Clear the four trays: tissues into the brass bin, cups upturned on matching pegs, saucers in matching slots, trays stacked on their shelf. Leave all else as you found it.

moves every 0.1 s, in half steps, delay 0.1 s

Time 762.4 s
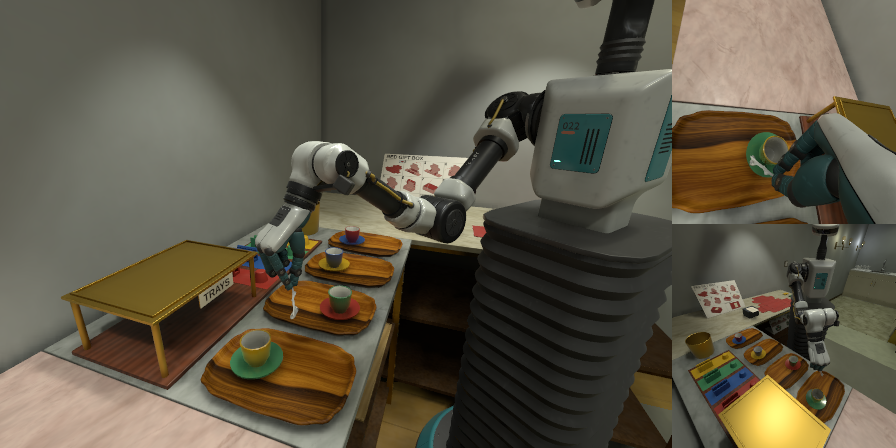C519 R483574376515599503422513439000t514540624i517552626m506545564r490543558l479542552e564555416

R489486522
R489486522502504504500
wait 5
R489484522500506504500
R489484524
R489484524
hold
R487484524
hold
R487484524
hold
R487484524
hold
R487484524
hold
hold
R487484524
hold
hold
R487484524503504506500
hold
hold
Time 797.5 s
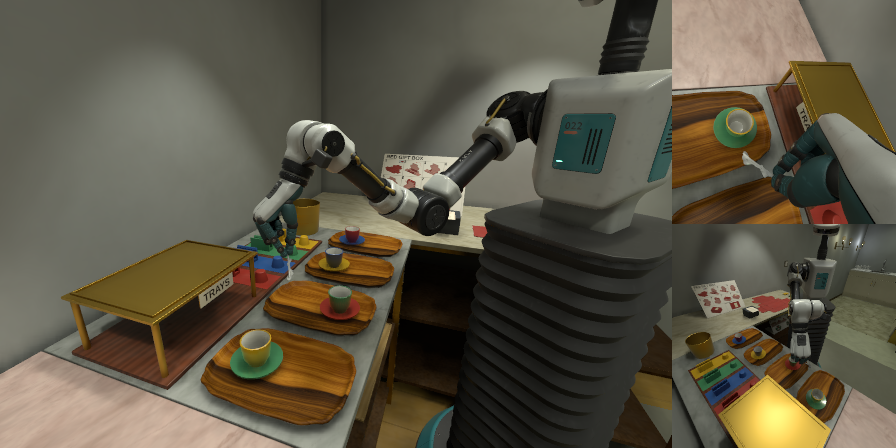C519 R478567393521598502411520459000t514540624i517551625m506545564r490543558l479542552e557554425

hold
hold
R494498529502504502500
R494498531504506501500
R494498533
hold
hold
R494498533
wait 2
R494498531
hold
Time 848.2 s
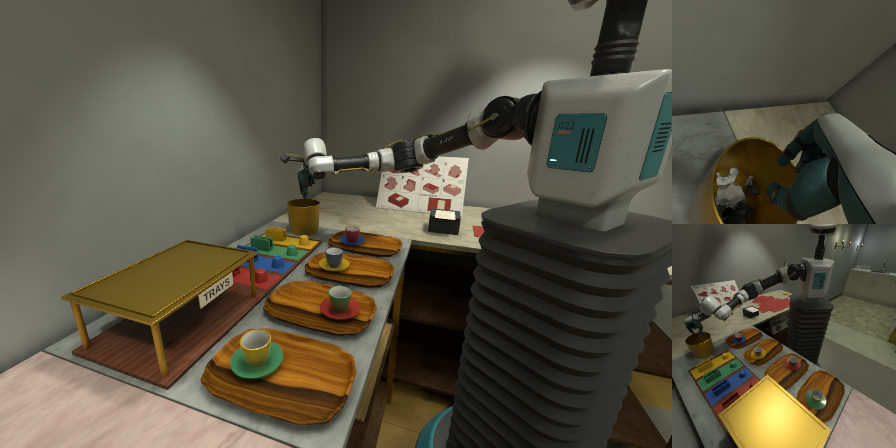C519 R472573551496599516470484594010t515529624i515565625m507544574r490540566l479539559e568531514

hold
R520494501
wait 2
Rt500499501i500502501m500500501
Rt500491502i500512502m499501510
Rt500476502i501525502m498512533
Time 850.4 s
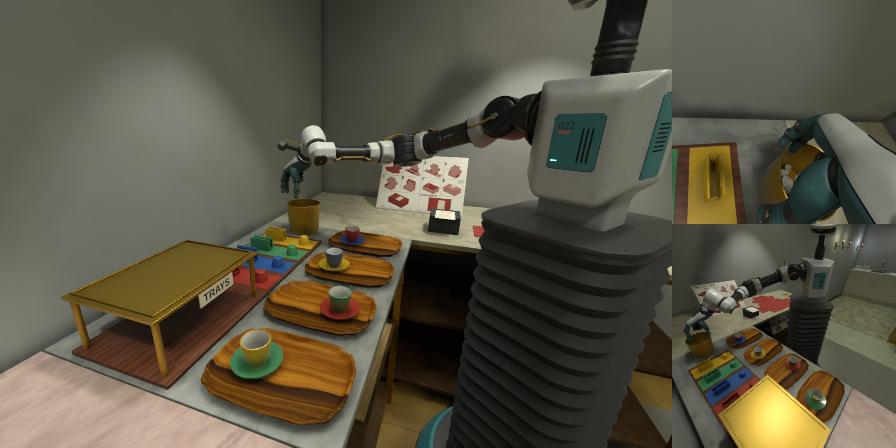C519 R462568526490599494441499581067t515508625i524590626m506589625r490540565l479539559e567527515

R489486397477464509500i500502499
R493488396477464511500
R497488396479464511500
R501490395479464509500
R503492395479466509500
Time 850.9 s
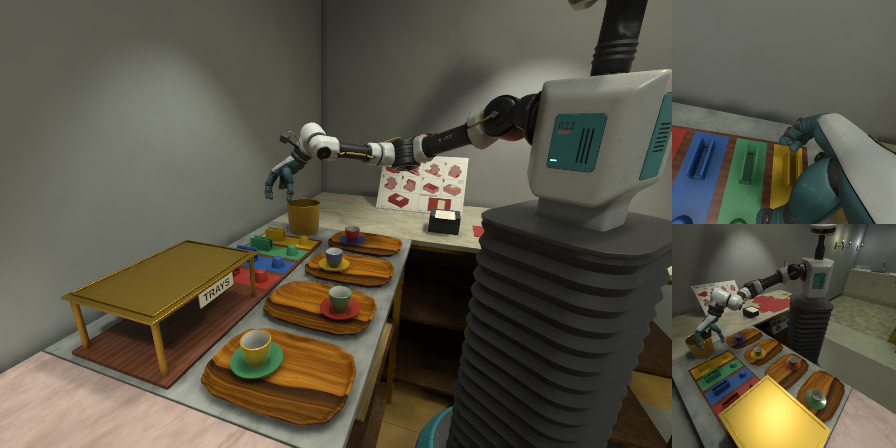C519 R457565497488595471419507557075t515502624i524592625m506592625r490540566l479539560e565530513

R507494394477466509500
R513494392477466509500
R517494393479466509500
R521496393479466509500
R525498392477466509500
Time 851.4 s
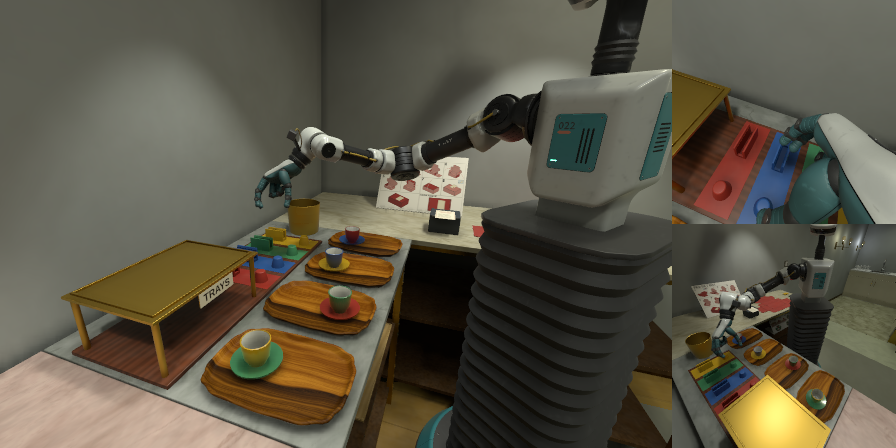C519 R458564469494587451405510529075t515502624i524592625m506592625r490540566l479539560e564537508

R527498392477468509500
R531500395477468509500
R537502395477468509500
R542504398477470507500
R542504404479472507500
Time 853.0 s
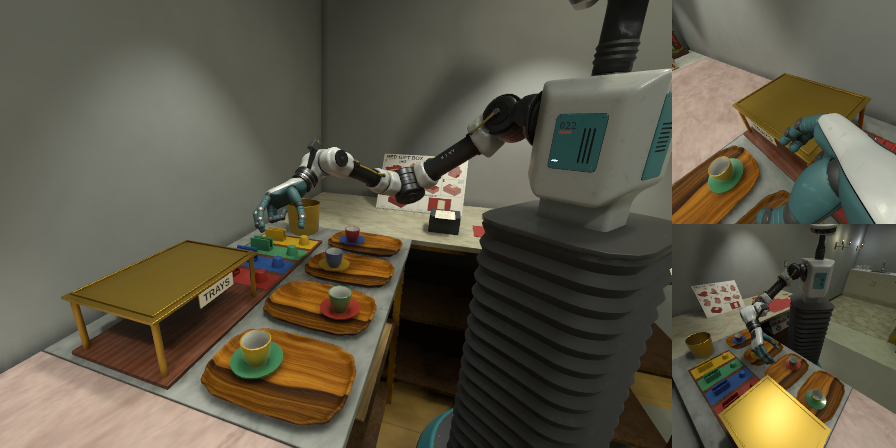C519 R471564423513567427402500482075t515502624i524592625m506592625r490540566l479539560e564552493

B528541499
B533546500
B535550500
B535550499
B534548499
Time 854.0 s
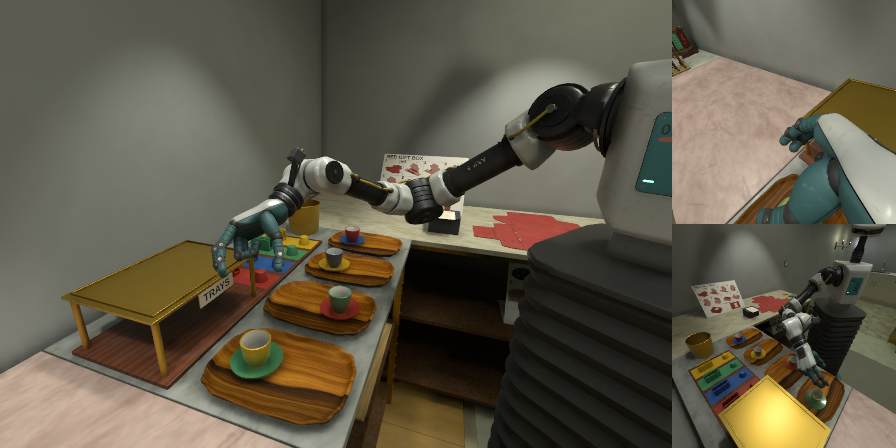C519 R467564369513567427402500483075t515502624i524592625m506592625r490540566l479539560e561552441

hold
hold
hold
hold
hold
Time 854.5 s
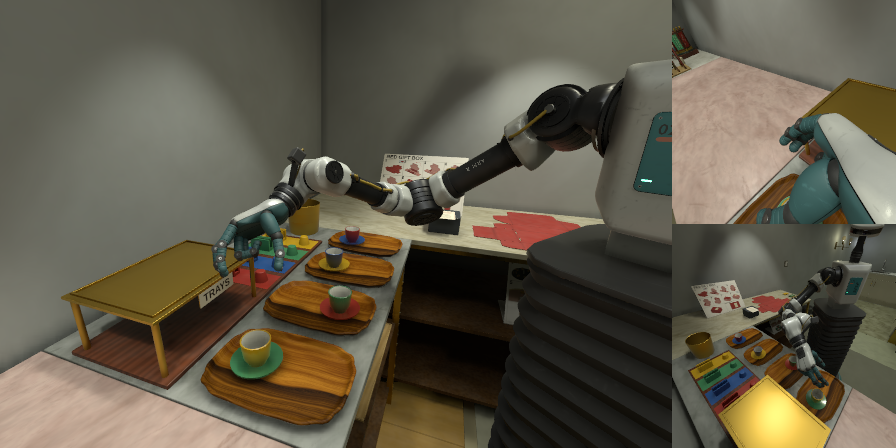C519 R467564370513567427401500483075t515502624i524592625m506592625r490540566l479539560e561552439

hold
hold
hold
hold
hold
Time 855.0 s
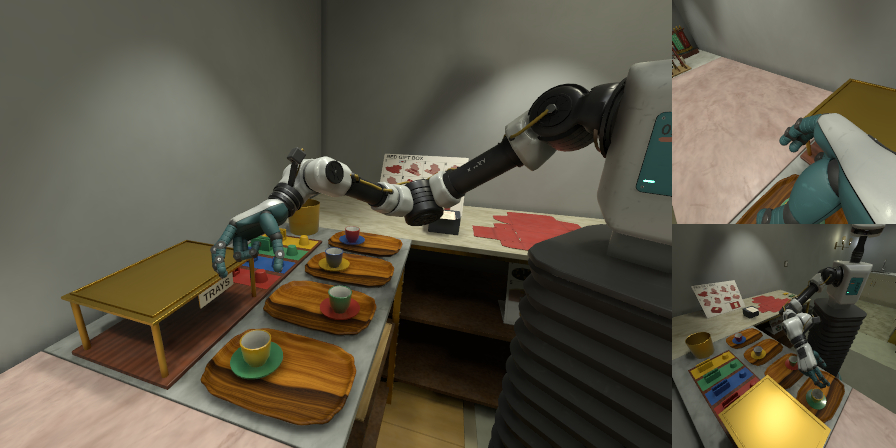C519 R467563369513567427402500483075t515502624i524592625m506592625r490540566l479539560e561552438

R505534495
R507570495
R507600495
R506606497502500502500
R505602495
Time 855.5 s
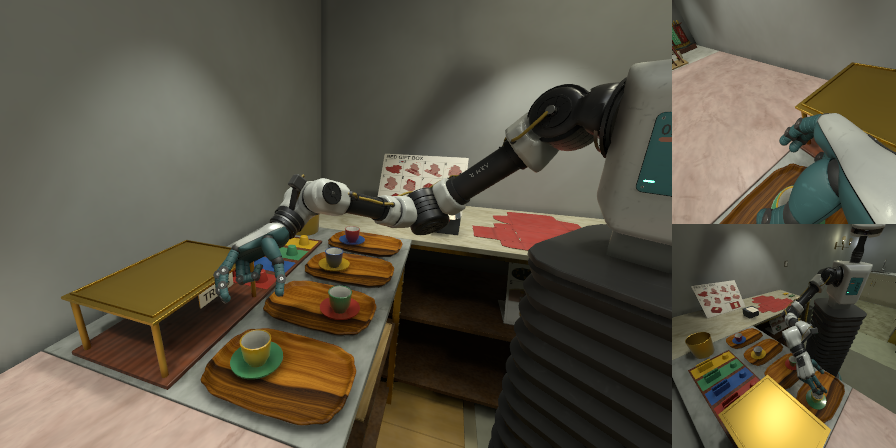C519 R467578368513567427402500483075t515502624i524592625m506592625r490540566l479539560e563557435

R507588495
R508552497502500500500
hold
R504500500
hold
hold
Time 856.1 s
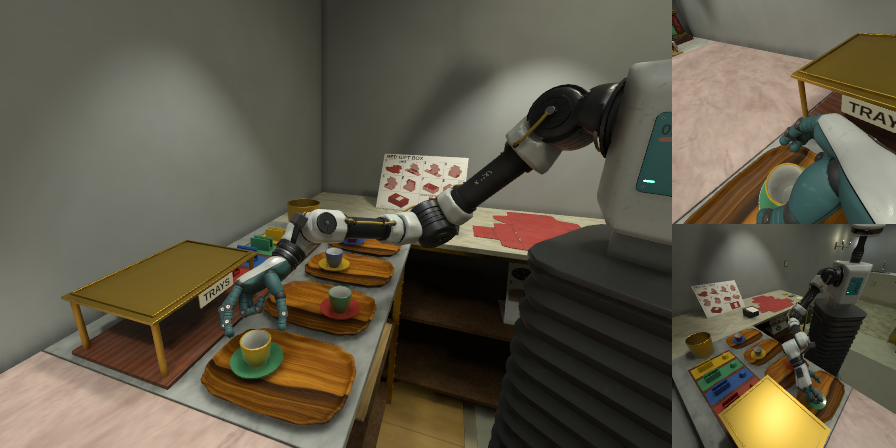C519 R468593368513568428402500482075t515502624i524592625m506592625r490540566l479539560e566563429

R504518500
R504536500
R504548500
R504544500
R506534499
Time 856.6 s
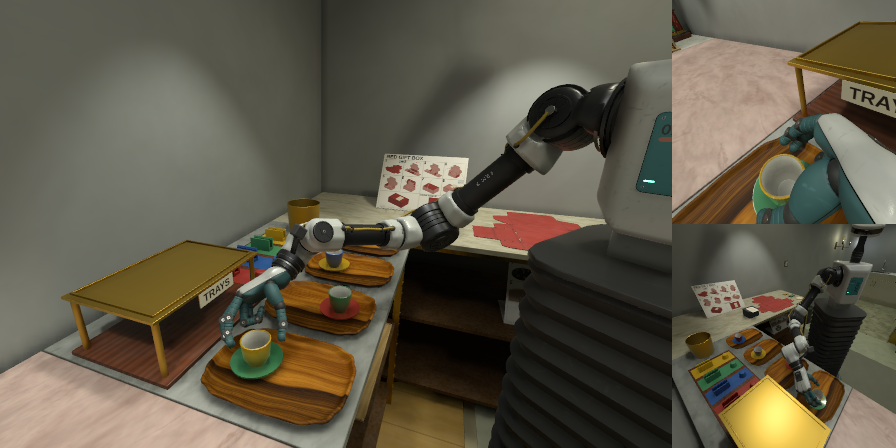C519 R467600368513568428402500482075t515502624i524592625m506592625r490540566l479539560e567564427

R506520499
R506510499
hold
hold
hold
Rt500513500i500487500m500488500
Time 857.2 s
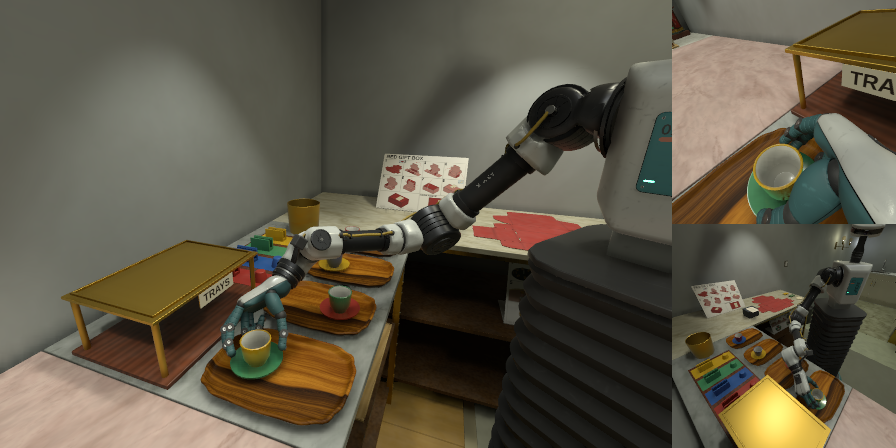C519 R467604368513568428402500482075t515502624i524592625m506592625r490540566l479539560e567566425

R506500499
Rt500512500i500488500m500488500
Rt500509500m500493500
R504500498t500502500i500495500m500495500
Rt500504500i500497500m500497499r500500499
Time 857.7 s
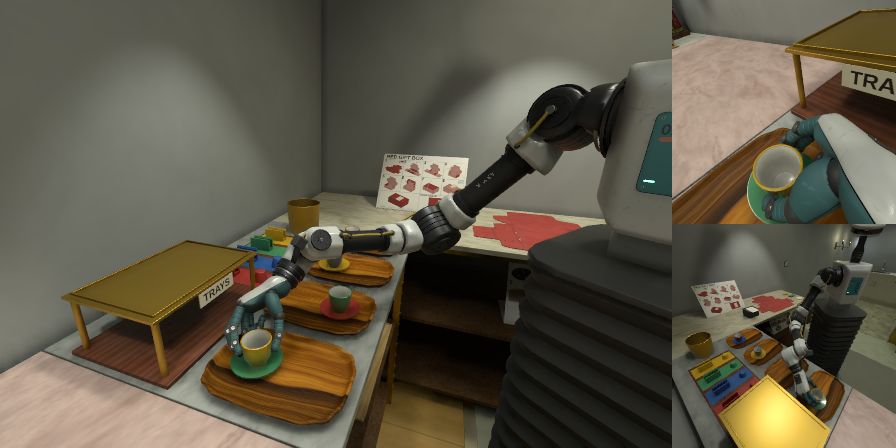C519 R468604368513568428402500482048t515515624i524578625m506578626r490540566l479539560e567566425

Rt501521496i499490498m500490497r500500497l500500498
R506500499t503537489i498483496m500483494l501500497
Rt504541486i498481495m499481493r500500497
Rt504541486i498478495m499478493r500500497l501501497
Rr500500497
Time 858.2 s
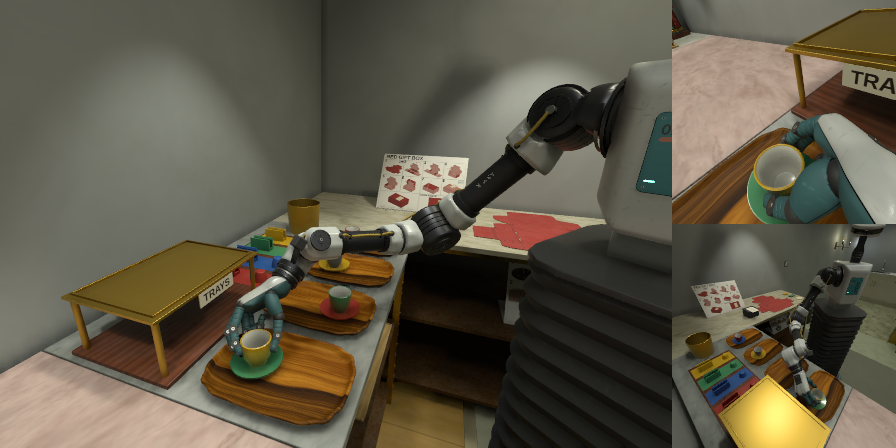C519 R467604368513568428402500482043t515518624i524576625m506577625r490540563l479539557e567566425

R506496499506498501500t504539487r500500497l500500498
R506488497517498504500t503534490i498481496m500481495r500500497l500500498
R505480493533500506500t503530492i498484497m500484496l500500498
R505476489549500508500t502525494i498487498m500487497r500501498l500501498
R506480487562500510500t502521496i499489498m500488497r500501498l500501498
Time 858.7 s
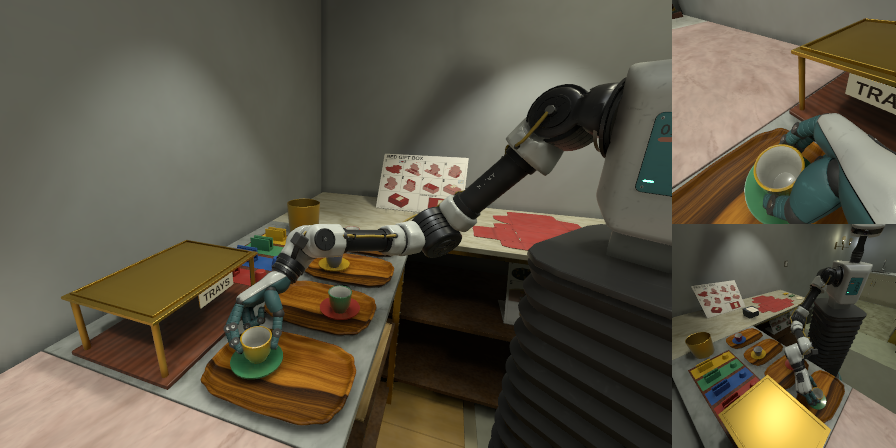C519 R467602368511579439402500482043t515518624i524575625m506576626r490540559l479540553e567566424

R504488487568500514500t502518496i499490498m500489497
R506496487570500513500t502517497m500490497r500501499l500501499
R506500487570500513500t502519496m499489497l500501499
R506502485570500511500t502527494i498486497m499486496r499502499
R506504485572500511500t503533491i498483497m499483495
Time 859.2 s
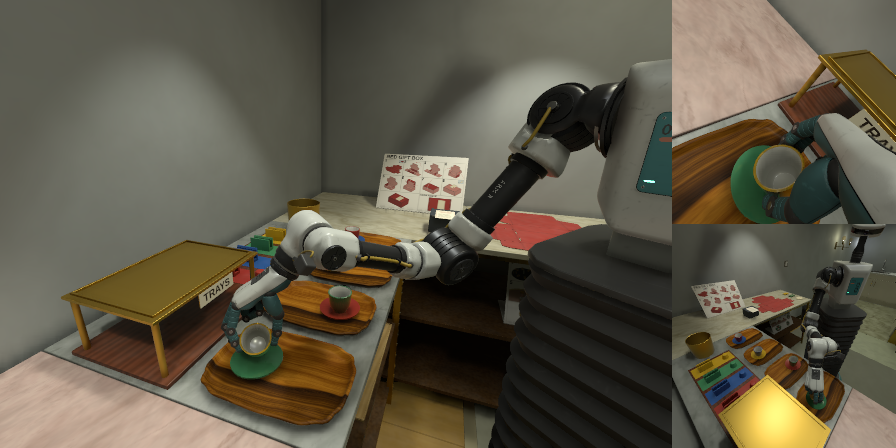C519 R467601368501600492402499482044t515517624i524575625m506576625r490541557l478542551e567572402

R506506485572500511500t503536489i498482496m500482494
R506508485570498513500
R506512487564498512500t503534490m500483495
R507520489558498509500t503532491i499484496m500484495
R505520491545500508500t502529493i499485497m500485496
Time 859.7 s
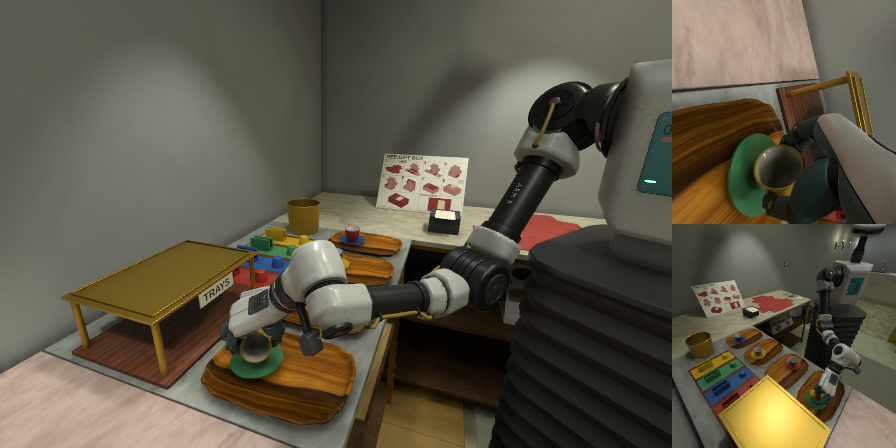C519 R468602368491587548402500483043t515517624i524575625m506576625r490543556l478542551e571572377

R503516494531500506500t502526494i498487497m500487496
R503510496519498504500t502523495i498489498m499488497
Rt502521496i498490498m499489497
R504500500t501520496i499490498m500490497
Rt501522496i499489498m500489497
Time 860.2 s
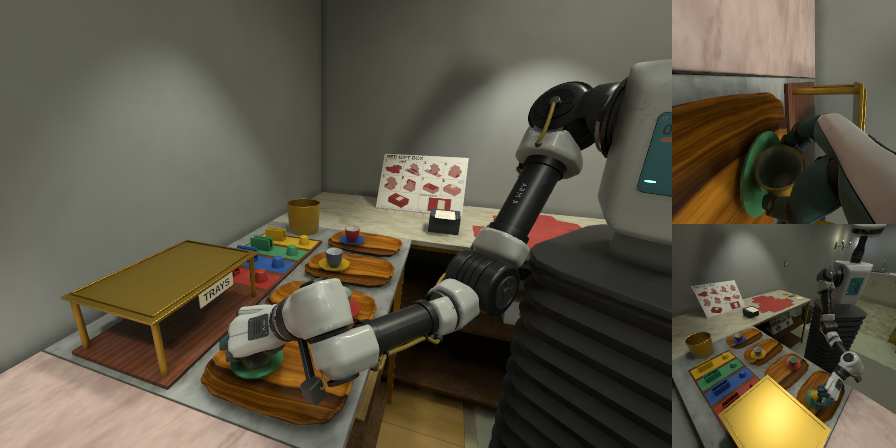C519 R468605367488575565402500482044t515517624i524575625m506576625r490543556l478542551e572571371

R504500500t502526494i499487497m500487496
Rt501521496i499490498m500490497
Rt500507499i499497499m500497499
R504502500t500499500i500501500m500501500
Rt500497500i500503500m500503500
Rt500495500i500505500m500505500
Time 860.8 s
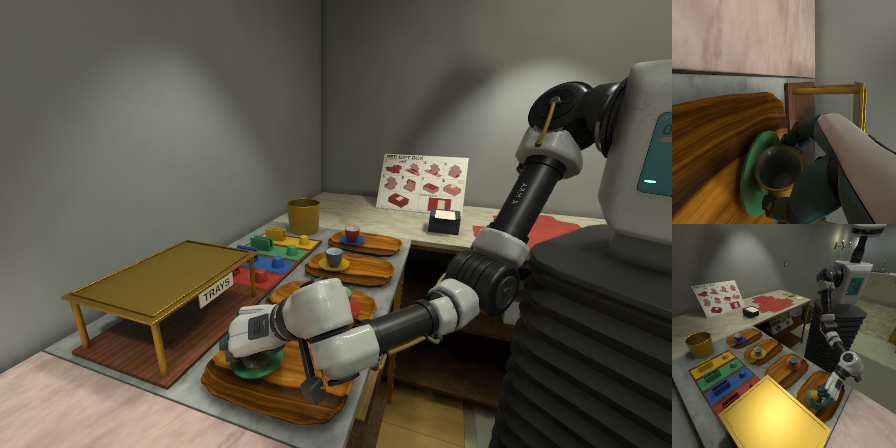C519 R468605367488576564402500482046t515515624i524576625m506577625r490543556l478542551e572571372

Rt500488500i500513500m500513500r500500503l500498504
Rt500491500i500510500m500509500r500499504l500499503
Rt500495500r500498507l501498505
Rr500499504l501500503
Rr500501503l500500503
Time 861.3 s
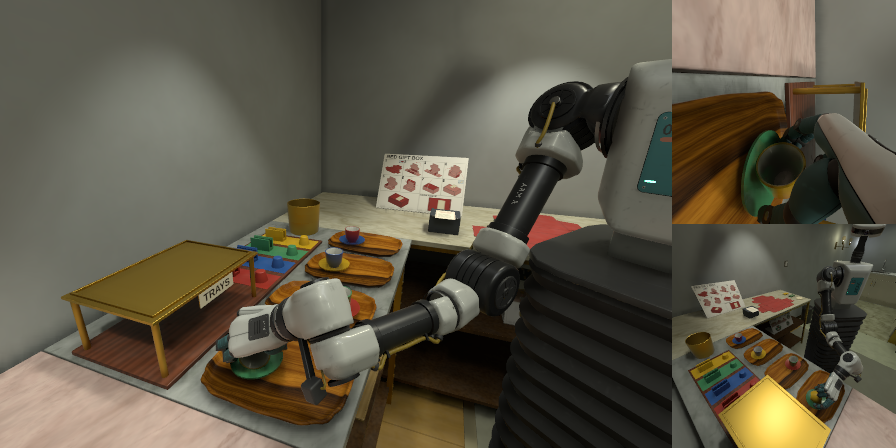C519 R468605367488576564402500482069t515505624i524588625m506589626r490541561l478540555e572571372

Rt500501500r500500502l500500502
R504498498498500500500r500500502
R504498500490500499500l501500501
R502496502477500497500r500499501l501500501
R503494506461500493500r500499501
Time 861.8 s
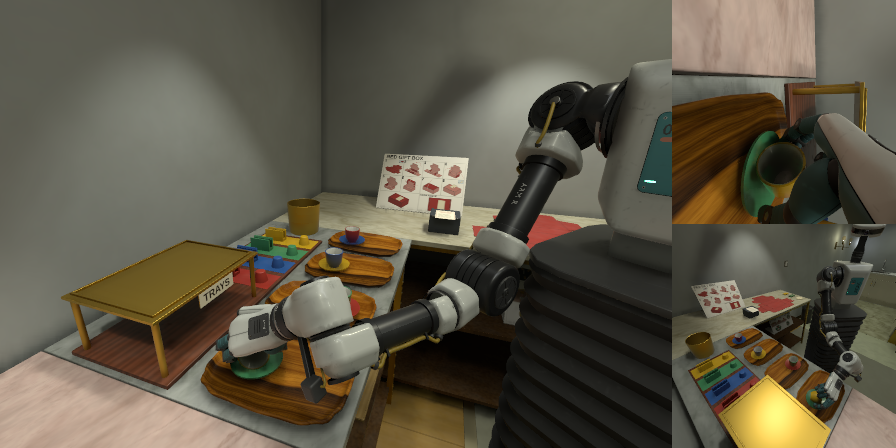C519 R468605367488577562402500482068t515505624i524588625m506589626r490541565l478540558e572571372

R503492508444500491500l500499501
R501490510436500490500
R501490508432500488500
R501494508432500486500
R503496508430498487500
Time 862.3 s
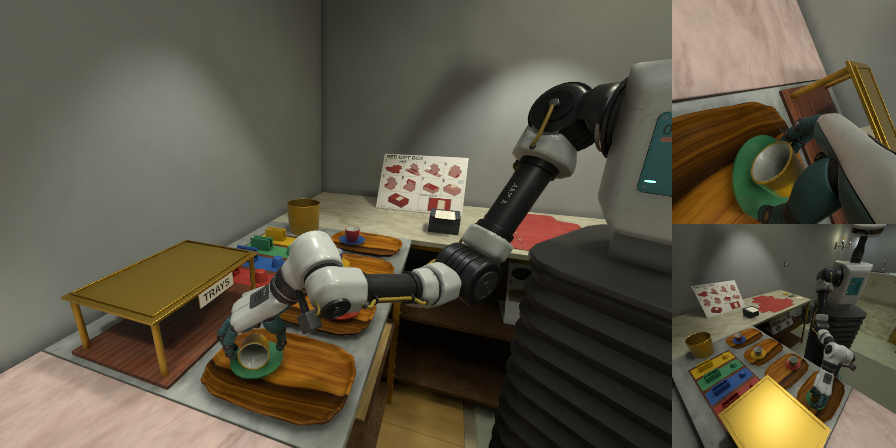C519 R467604368496598521402499482068t515505624i524588625m506589626r490540566l478539560e570573386

R503498508430498489500
R503500508430500489500
R503504510430500487500
R503506510432500486500
R503508510434500488500
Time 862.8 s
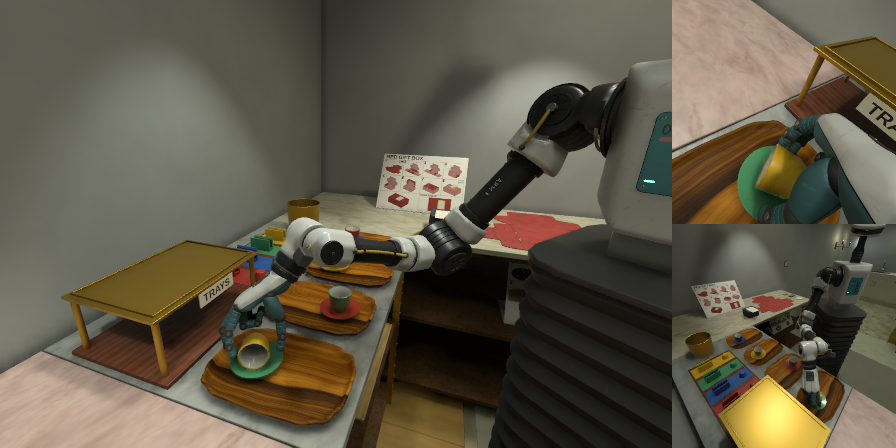C519 R468604368507592462402500481068t515505624i524588625m506589626r490540566l478539560e568570413

R503508508438502490500
R503506508455502492500
R503502506471502496500
hold
hold
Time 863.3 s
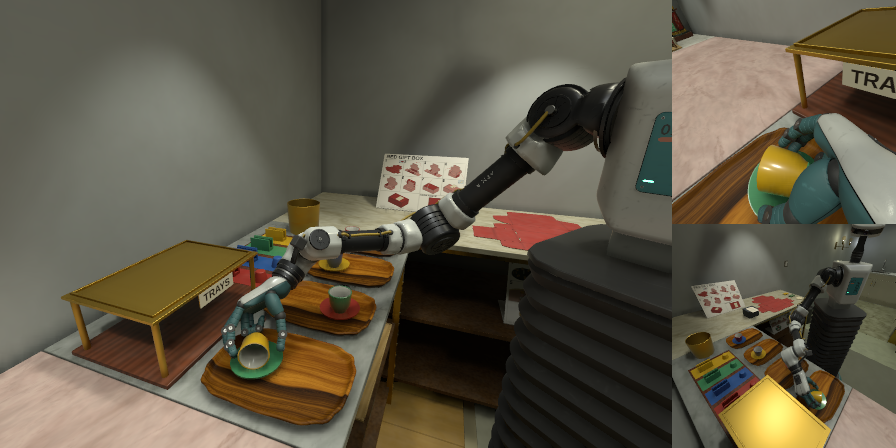C519 R468604368514566426402500481068t515505624i524588625m506589626r490540566l478539560e566565426

hold
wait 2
R504502498t500508500i500491500m500492500
R506502497t500512500i500487500m500488500
Rt500511500i500488500m500488500
R506500499t500503500i500498500m500498499
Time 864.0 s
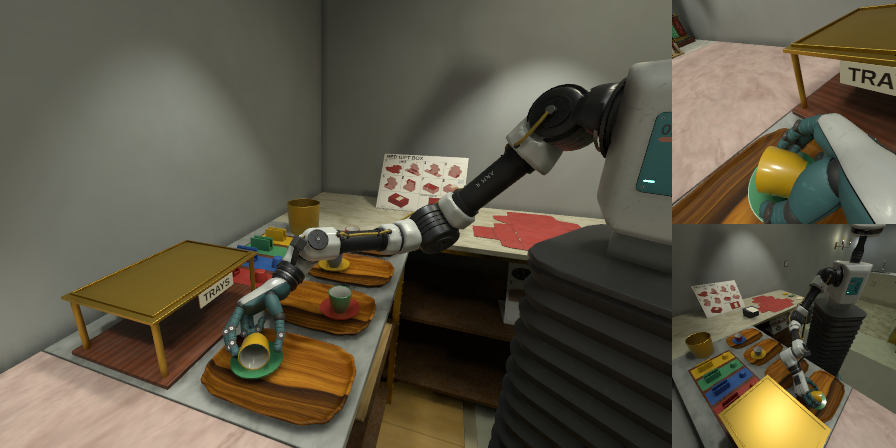C519 R467604368514564425402500482054t515512624i524581625m506581626r490540566l478539560e566565426

Rt501516498i499493499m500494498r500500499l501500498
Rt503532492i498486497m499487496r500500497
Rt504540487i498479495m499481494l501500497
Rr500500497
R506498499500500500500t504541485i498475494m500478493r500500497l501501497
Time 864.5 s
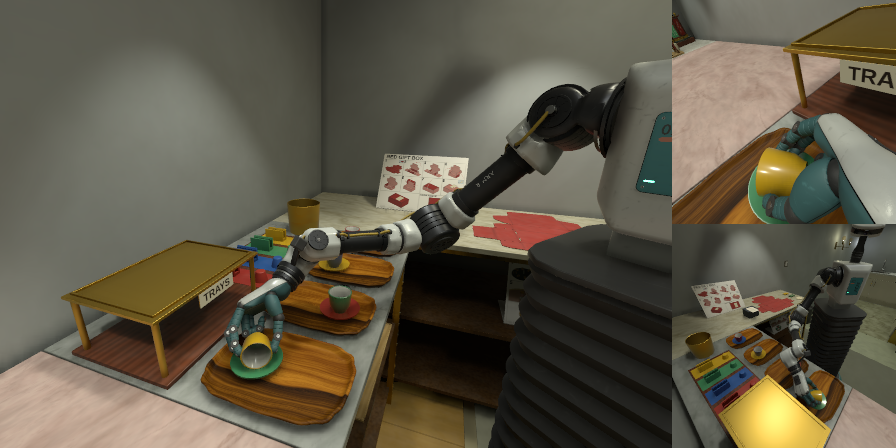C519 R467605368514564425402500482045t515518624i524578625m506577625r490540563l479539557e566565426

Rm500479493r500500497
Rt503538487i497477495m500480494r500500497l500500498
R506494499t502533490i498481496m499483495r500501497l500500498
R506482499t502529492i498483497m499485496l500500498
R504466500502500502500t502526494i498485498m500487497r500501498l500501498
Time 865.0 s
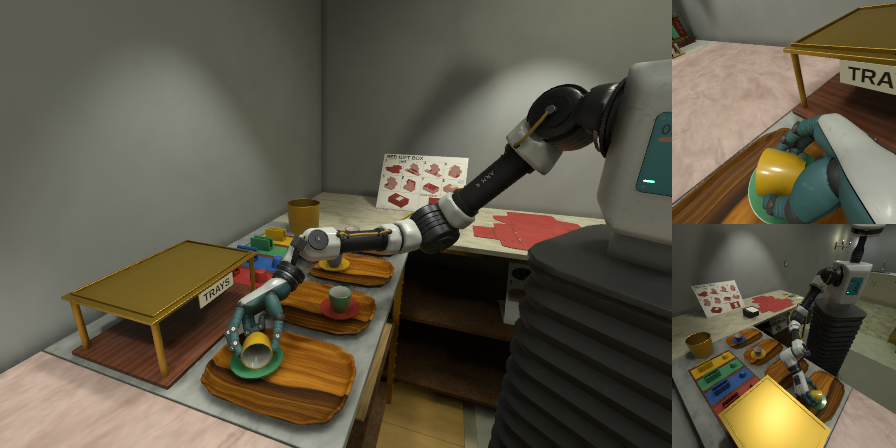C519 R468604368514564425402500482044t515517624i524577625m506576625r490540559l479540553e566565426

R502448500506498503500t502523495i498486498m500489498r500501498
R496440502517494510500t502522496i499487498l500501499
R486438504533488520500t502521496m500490498r499501499l500501499
R478442505544482529500t502523495m500489497r499502499
R476446505553478534500t503527494i498486498m500488497
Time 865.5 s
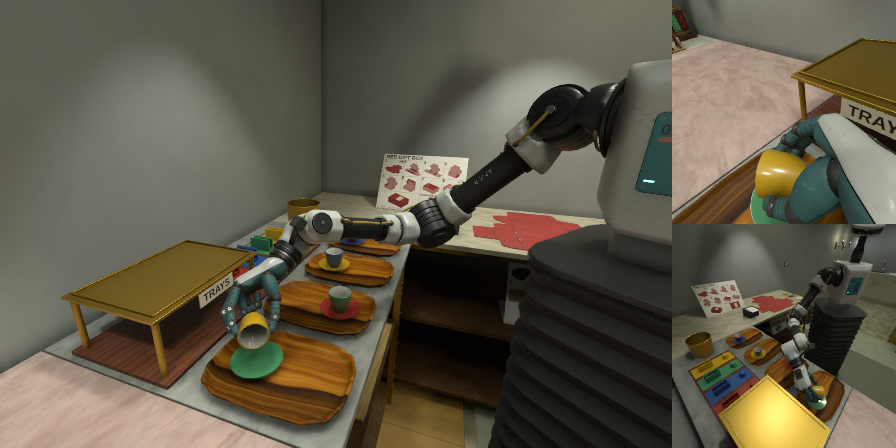C519 R466593369512573433403495478045t514516624i524576626m506576625r490542556l478541551e565563428

R476450505557476535500t503531492i498484497m500486496
R476452505557476537500t504533491i498482496m500485495
R476454505557478537500
R478456505557478537500
R478458505557476537500
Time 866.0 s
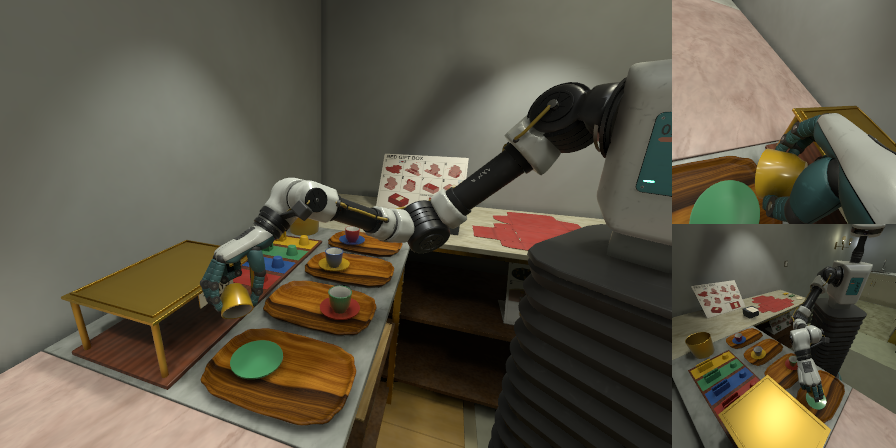C519 R458581373494597476413482453045t515516624i524576626m506576625r490543556l478541551e557561417

R478460505557476537500t503531491i498483496m499486496
R476462505557476537500t503530492i498484496m499487496
R478464505557478535500t503529493i498485497
R479466507557478537500
R479468509555478535500
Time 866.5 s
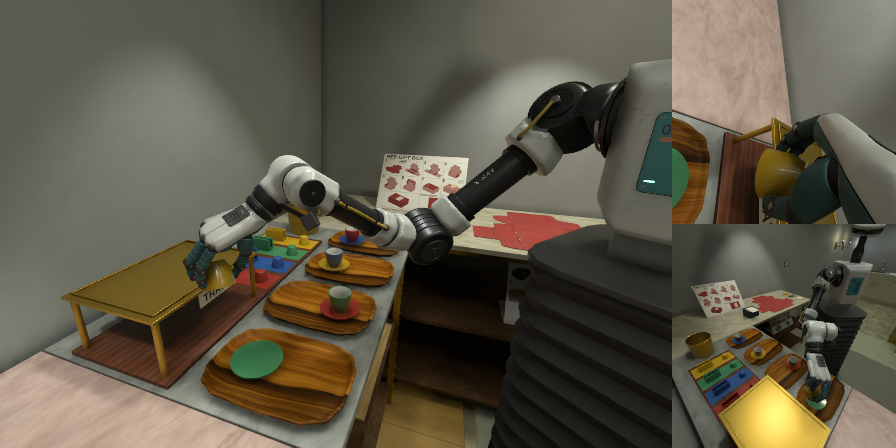C519 R450571376463591519431487429045t515516624i524576625m506576625r490543556l478541551e555562404

R483474508546482530500
R489482505535486522500
R496490500520492514500
R500496498509496505500
hold
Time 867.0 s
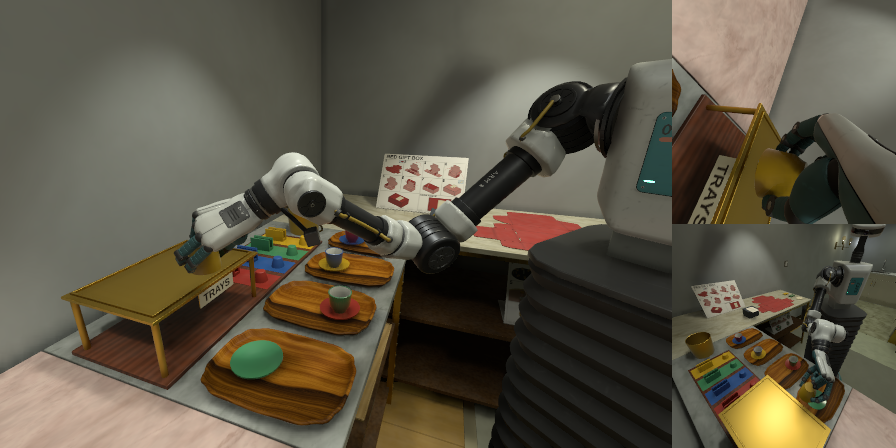C519 R444564379440569541443499418045t515516624i523577625m505576625r490543556l478541551e556563398

hold
hold
Rt501529493i499484497m501488497
B500500499
B499496492
B498490480
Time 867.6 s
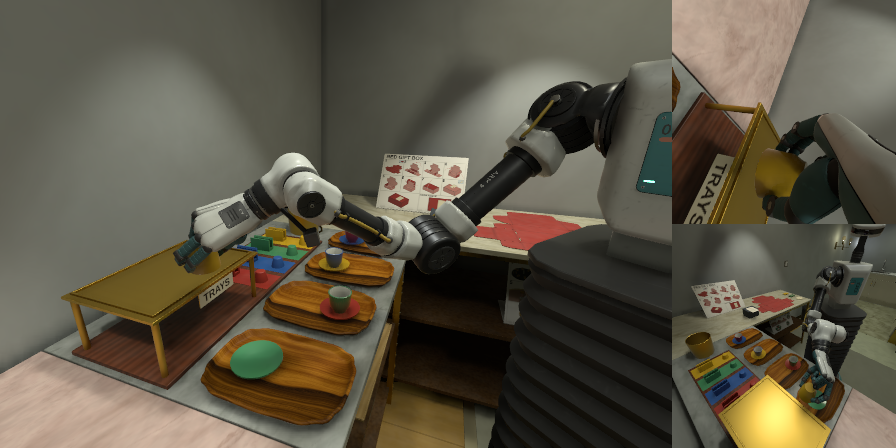C519 R444564379440569541443500417045t514516624i524576625m507576625r490543556l478541551e556563398

R504500503t502528493i498485497 B497483466
Rt503527494 B496477452
Rm499488497 B494472442
B493469435
B493466430
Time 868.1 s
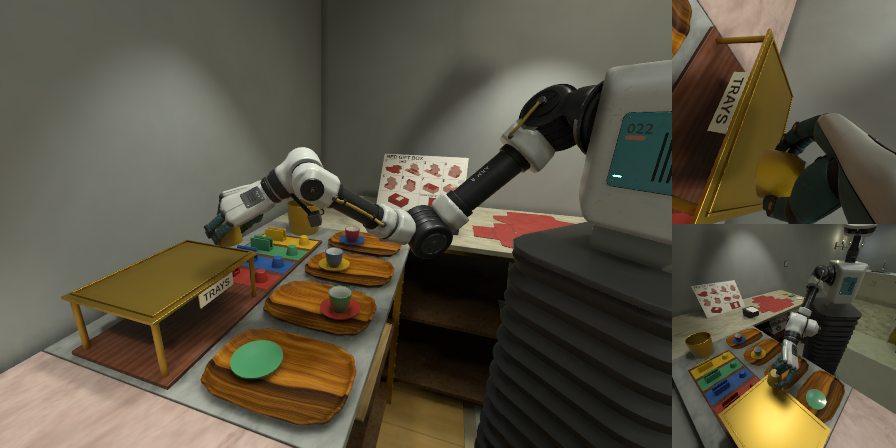C519 R446564417447569549432500427045t514516624i524576625m507576625r490543556l478541551e559563419

B493465427
B492466429
Rt503529493i498484497m500487497 B492469433
B494472441
B496477452
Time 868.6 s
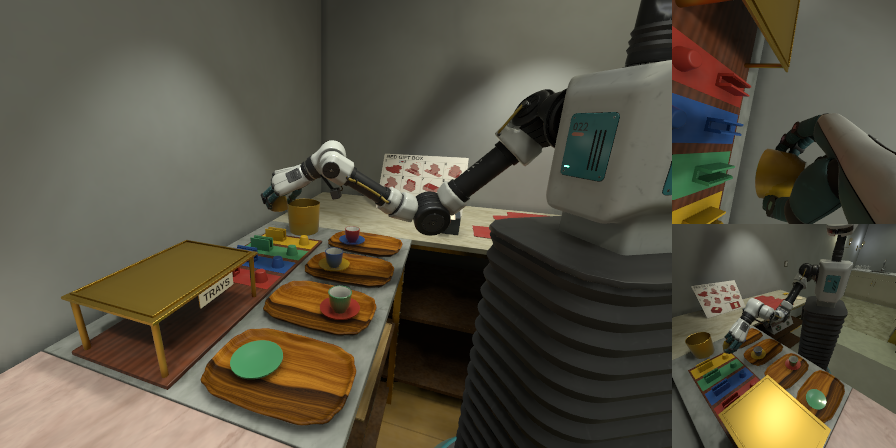C519 R463564484462569561415500447045t514516624i524576625m506576625r490543556l478541551e573564456

B497483464
B498489477
hold
hold
R504504498 B500500500
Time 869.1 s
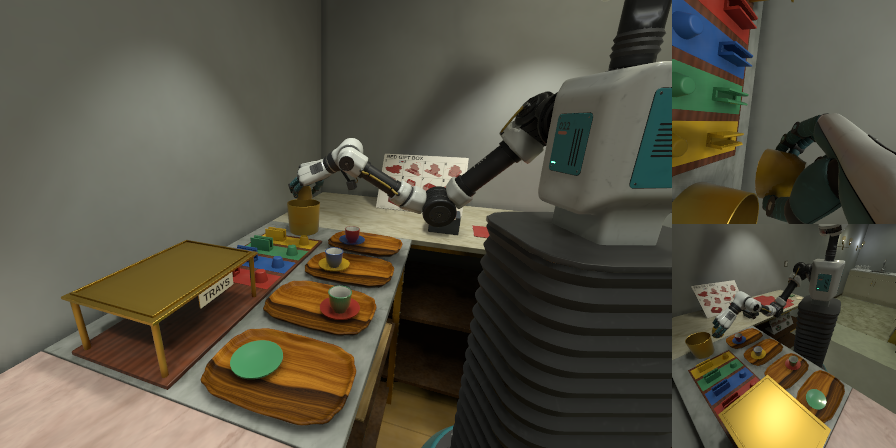C519 R477564511469569565410500457045t515516624i524576625m506576626r490543556l478541551e582564470

R504536500
R504574501
R504608498
R501614492
R501606492
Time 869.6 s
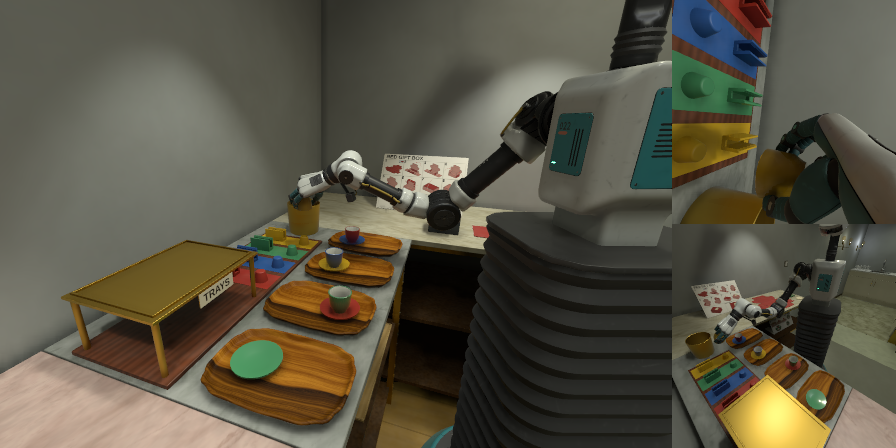C519 R477577511469569566409500458045t515516624i524576625m506576626r490543556l478541551e586567469

R501592492
R503572496
R503558496
R501548496
R503544496
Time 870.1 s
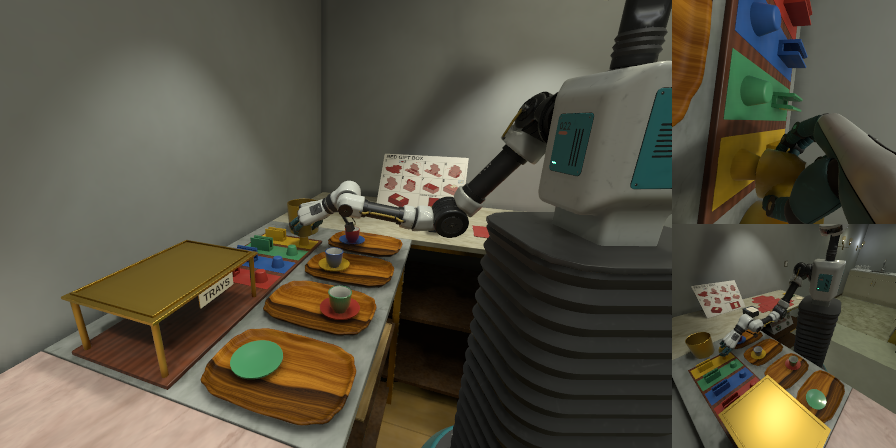C519 R476599510469569566409500457045t515516624i524576625m506576626r490543556l478541551e589570465

R503532496
R503520496
hold
R503502496
hold
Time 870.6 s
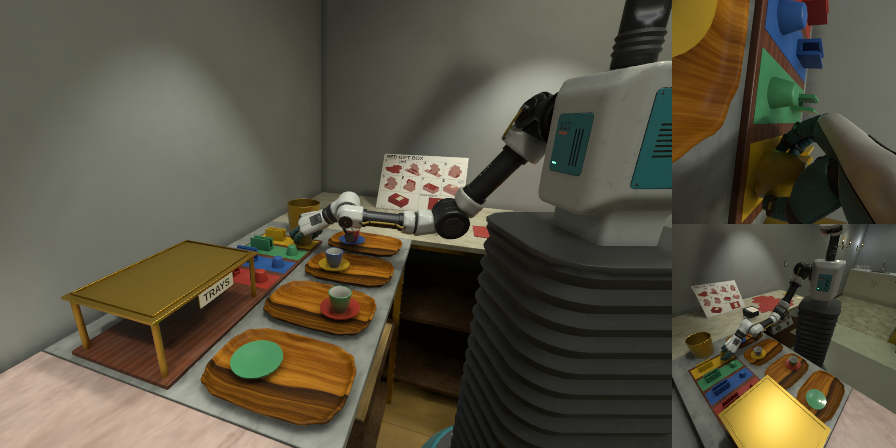C519 R476606510469569566409500457045t515516624i524576625m506576626r490543556l478541551e589571464

hold
R503500496t501514498i499492499m500494499
R501502496t500501500i500499500m500499500
Rt500498500i500502500m500502500
Rt500497500i500504500m500504500
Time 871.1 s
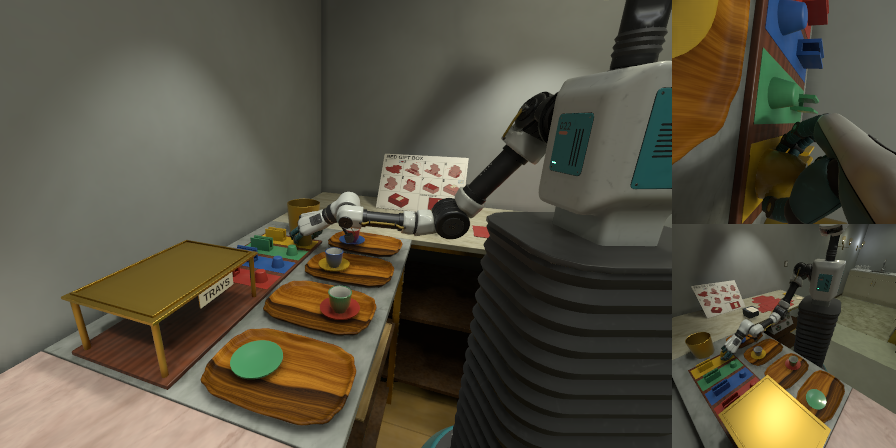C519 R476606510469569566410500457048t515514625i524577625m506576626r490543556l478541551e589571464

R504500498t500491500i500511500m500511500r500499502l500499501
Rt500489500i500512500m500511500r501497503l501498505
Rt500493500i500506500r500499505l501498505
Rt501499500r500499503l501498504
R503492496t501497500i500503500m500504500r500500502l500500504
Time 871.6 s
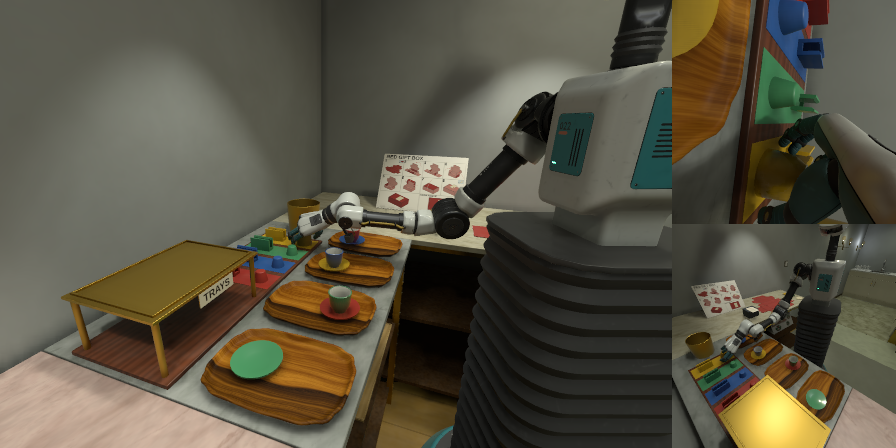C519 R476606510469569566410500457070t514504625i524589626m506589626r490541560l479539555e589571464

R503478496r500500502
R508456497500502500500t500498500r500500502l500500503
R516436500500504500500r500500502
R539426503500512500500r500500502
R568432510500522500500r500500502
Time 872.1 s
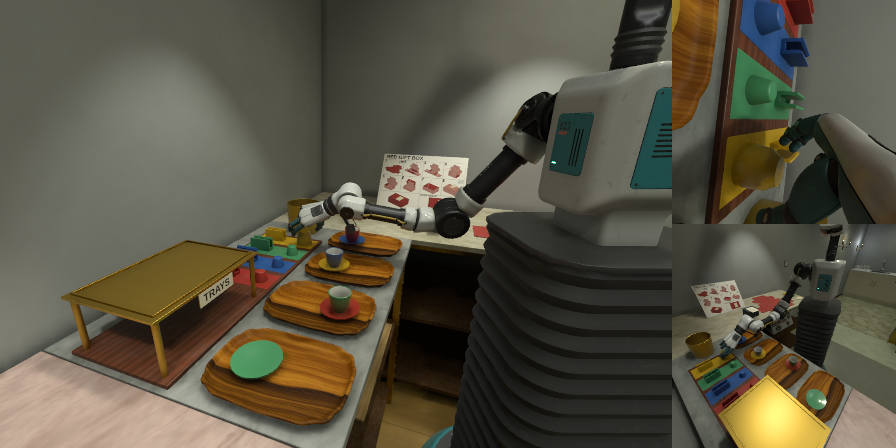C519 R478597511470569566409500459075t515501625i524592626m506592626r490541563l478539560e590571465

R595452514502532500500r500500502
R611474518502540500500
R617496518502542500500
R617508519500542500500
R607518519502538500500
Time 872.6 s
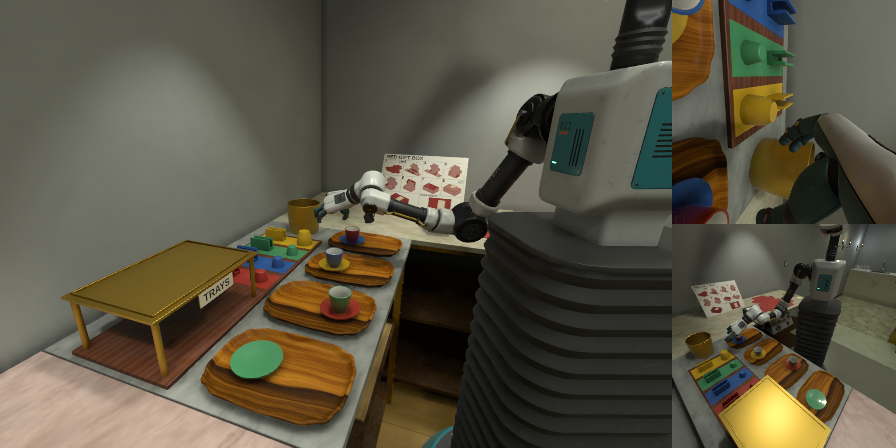C519 R504588516491568572401499488076t515501625i524592626m506592626r490541566l478539560e606576470

R589524515502532500500
R560524509502522498500
R529514502500512498500
hold
hold
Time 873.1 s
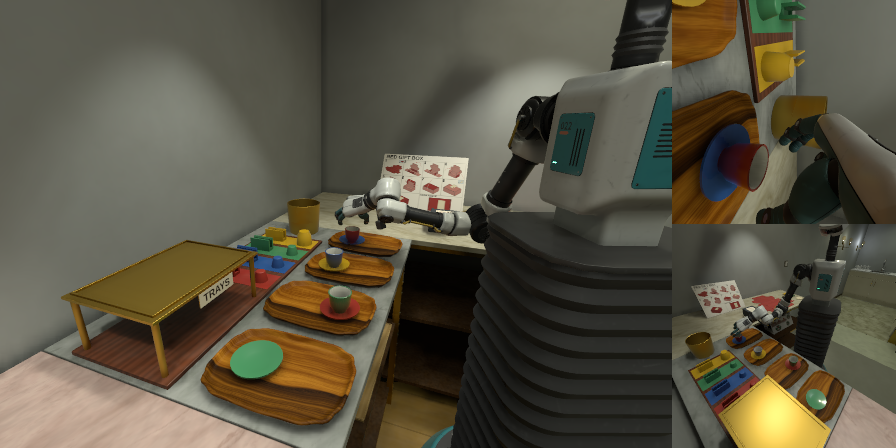C519 R520592519506568573400500508076t515501625i524592626m506592626r490541566l478539560e619578473

hold
R501520496
R501540496
R501550496
R500544496
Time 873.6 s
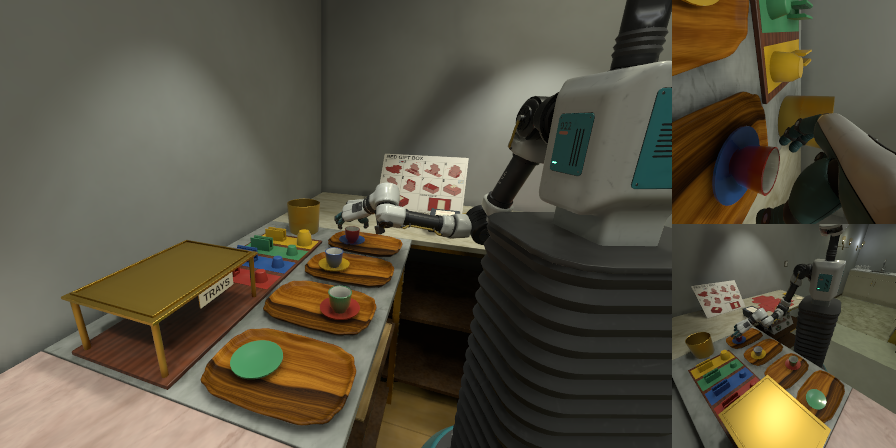C519 R520597519506568573400500509076t515501625i524592626m506592626r490541566l478539560e619578472

R500536496
R501524496
hold
hold
R502500498
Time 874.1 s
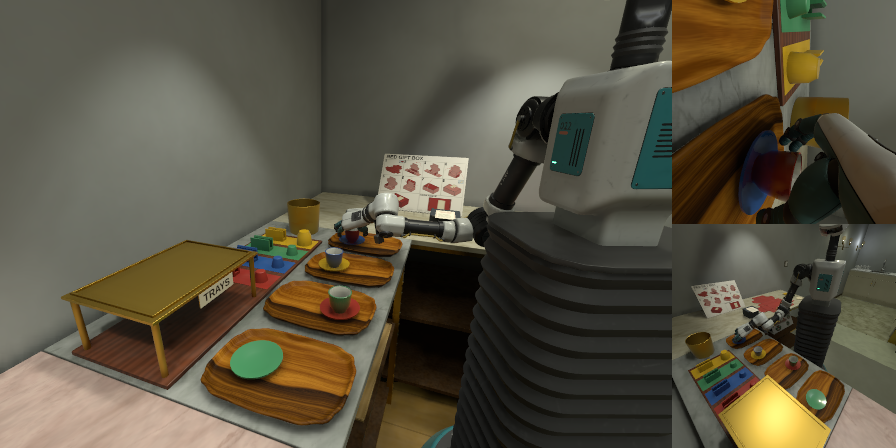C519 R520604519506568573400500509076t515501625i524592626m506592626r490541566l478539560e620579469

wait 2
R501502496t500511500i500489500m500489500
hold
Rt500510500i500489500m500488500
Rt500510500i500490500m500493500
Rt500509500i500495500m500494499
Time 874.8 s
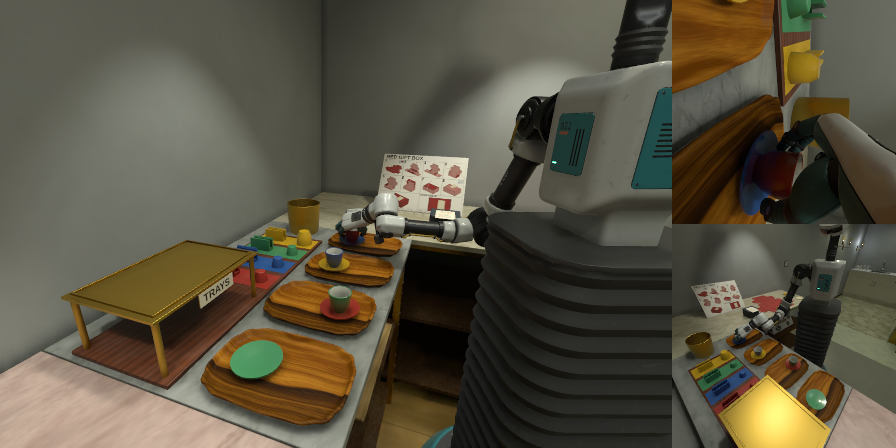C519 R520604519506568573400500509051t515513625i524579626m506579626r490541566l478539560e620579469

Rt500498500i500499500m500498499
Rt501513498i499493499m500491498r500500499l501501499
Rt502529492i498485496m500484495r500500497l501500497
Rt504541486i498480494m499480493l501500497
Ri498480495r500500497l501500497
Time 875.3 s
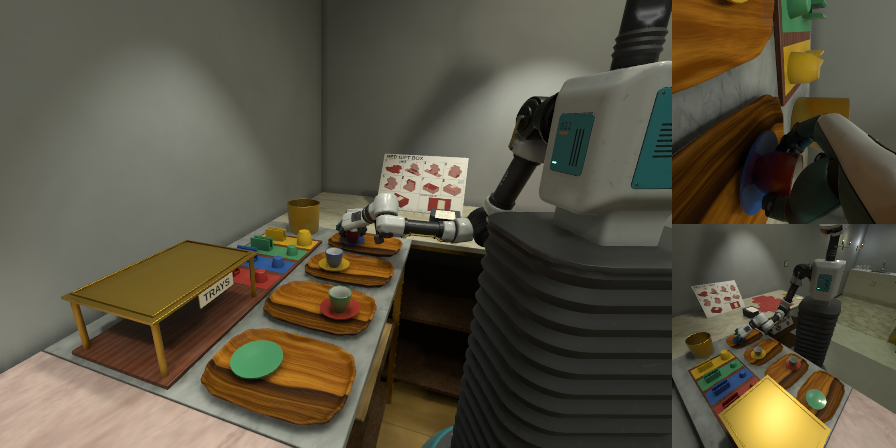C519 R520604519506568573400500509043t515517624i524575625m506575625r490541564l479539558e620579469

Rt503541486i498477495m499478493r500500497l501501497
R502496498494500501500t503538487i498478495m500479493
R502488500484500502500t502534490i498481496m500481495r500500497l500500498
R502482504468500504500t502528493i498485497m500485496l500500498
R503478506450500504500t501521496i499488498m500489498r500501497l500500498
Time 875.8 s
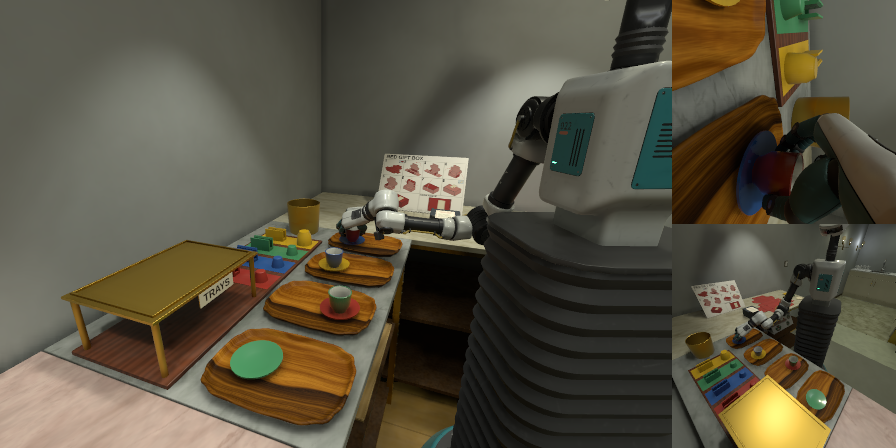C519 R520603519506574567400500509043t515517624i524575625m506575625r490541559l479540554e620578471

R503482506438498506500t501516497i499491498m500491498l500501498
R503488506432498507500t500512498i499493499m500493498
R505496505432500505500t500511498m500494498r499501499l500501499
R505498505430500505500t501517497i499491499m500492498l500501499
R505500507432500507500t502527494i499487497m500487496l500501500
